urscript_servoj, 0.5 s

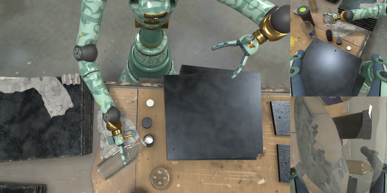R joints 47 20 -57 59 -9 -11 65, 598 -72 104, 89 34 -31, 33 0 95, 57, tips 0 -33 97, 0 34 98. L joints 35 63 9 124 -72 89 -105, 330 209 398, 38 -68 -63, -88 -47 -3, 83, tips 0 50 96, 0 -49 97. Torso joints 449. Camera 625 4 978, -30 -2 -95, -5 100 0
servoj([0.8177, 0.3478, -1.0015, 1.0266, -0.1553, -0.1914, 1.1394]) # right
rq_move(81) # right
set_thumb([0.000, -0.033, 0.097]) # right
set_index([0.000, 0.034, 0.098]) # right
servoj([0.6089, 1.1018, 0.1607, 2.1582, -1.2514, 1.5589, -1.8363]) # left
rq_move(0) # left
set_thumb([0.000, 0.050, 0.096]) # left
set_index([0.000, -0.049, 0.097]) # left
set_torso([0.449])

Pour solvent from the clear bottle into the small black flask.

servoj([0.7866, 0.3322, -0.9494, 1.0428, -0.2430, -0.2135, 1.1055]) # right
rq_move(135) # right
set_thumb([0.000, -0.016, 0.094]) # right
set_index([0.000, 0.012, 0.095]) # right
